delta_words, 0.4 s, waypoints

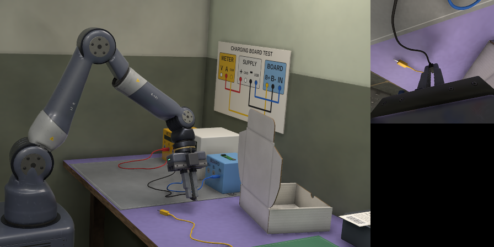R 48 514 1584, 20 91 -37, 88 0 48, 11. Base. Camera 1369, 1 19 98, 100 -6 0

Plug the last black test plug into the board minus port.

R right 5 up 36 away 39 ccw 26 close 11 B500500500
